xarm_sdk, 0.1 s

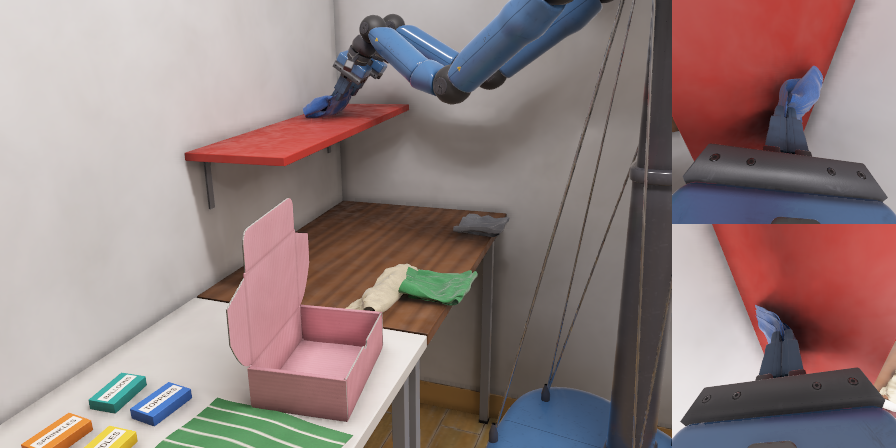R 769 -77 429, 54 20 -82, -81 -12 -57, 5. L 753 31 429, 58 -2 -82, 81 11 57, 4. Base. Camera -285 1624 642, 53 -79 -31, -84 -54 -5
right.set_servo_cartesian([768.8, -77.4, 429.1, -145.1, 5.4, -77.8])
right.set_gripper_position(42)
left.set_servo_cartesian([752.7, 31.2, 428.9, 145.0, 4.9, 94.6])
left.set_gripper_position(34)
base.move(0.0, 0.0, 0.0)

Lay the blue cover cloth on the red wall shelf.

right.set_servo_cartesian([753.8, -79.3, 417.1, -147.5, 5.8, -78.1])
right.set_gripper_position(0)
left.set_servo_cartesian([737.5, 28.7, 416.0, 147.6, 5.2, 94.8])
left.set_gripper_position(0)
base.move(-0.1, -0.2, 0.0)
